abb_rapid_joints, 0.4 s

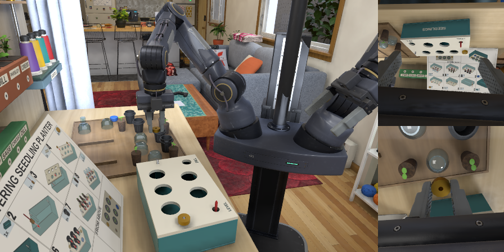R joints -82 -26 -87 115 -49 73 -20, 330 -376 998, 0 0 -100, -55 84 0, 25. L joints -2 -2 8 118 23 47 -72, 386 87 1123, 28 -62 -73, 91 40 0, 110. Torso joints 528. Base. Camera 1045 -21 1364, -86 -29 -41, -33 94 2
T_ROB_R: MoveAbsJ [-82.2,-26.0,-86.8,114.6,-48.9,73.0,-19.9], vmax, fine, tool0;
T_ROB_R: g_MoveTo 25.3;
T_ROB_L: MoveAbsJ [-2.4,-2.4,7.9,117.7,22.7,46.8,-72.0], vmax, fine, tool0;
T_ROB_L: g_MoveTo 110.0;
Set_torso [528.0];
Set_base [0.0,0.0,0.0];

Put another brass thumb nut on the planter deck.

T_ROB_R: MoveAbsJ [-109.8,-35.9,-97.8,104.2,-56.1,82.2,-39.1], vmax, fine, tool0;
T_ROB_R: g_MoveTo 15.5;
T_ROB_L: MoveAbsJ [-2.4,-2.4,7.9,117.7,22.8,46.9,-72.0], vmax, fine, tool0;
Set_base [0.1,0.1,0.0];
